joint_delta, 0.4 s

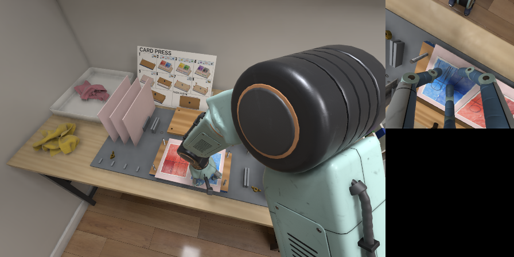R joints -41 33 119 -35 30 -15, 333 240 67, 12 -18 -98, 5 98 -18, 36, tips 0 -26 147, 23 14 148, -22 13 147. Torso joints 293. Base. Camera 44 228 738, 60 14 -79, 23 -97 0

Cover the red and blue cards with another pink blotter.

R529496391653620611501t500500500i500499499m500500500 B500500500
